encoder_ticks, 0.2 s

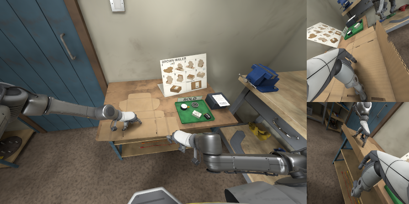R joints 11 65 -66 139 1 -49 51, 378 -180 36, 7 6 -100, 77 63 9, 25, tips 15 22 122, 17 80 123, 7 47 80, -11 44 71. L joints 77 44 -117 89 -47 5 128, 562 54 13, 2 -3 -100, -35 94 -3, 73, tips 9 11 131, 16 -110 135, 7 -47 80, -11 -44 72. Torso joints 672. Base. Head -9 46. Camera 131 -15 672, 69 -11 -72, -16 -99 0
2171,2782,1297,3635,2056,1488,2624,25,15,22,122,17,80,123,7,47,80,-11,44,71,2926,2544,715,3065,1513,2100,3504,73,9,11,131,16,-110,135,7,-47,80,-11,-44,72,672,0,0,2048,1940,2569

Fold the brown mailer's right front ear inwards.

2206,2762,1296,3581,2093,1512,2608,25,15,22,122,17,80,123,7,47,80,-11,44,71,2921,2532,706,3047,1514,2113,3501,59,9,12,131,19,-95,138,7,-47,80,-11,-44,72,671,0,0,2048,1940,2569
